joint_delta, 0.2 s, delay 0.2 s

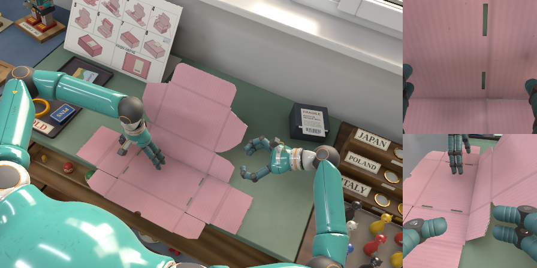R joints 79 74 -30 84 135 -82 15, 545 -199 899, -10 86 -50, 98 17 9, 46, tips 0 -32 130, 12 31 131, -12 31 131. L joints 112 63 -70 120 83 -87 -12, 482 104 797, 18 -4 -98, 10 99 -2, 126, tips 0 74 146, 12 -73 147, -12 -74 146. Torso joints 312. Base. Camera -193 -300 1861, 61 20 -77, 44 -89 11

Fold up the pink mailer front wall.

R500499500499500500500501t500500499i500500500m500500500 L487483489454503497494500t500500500i500499500m500500500
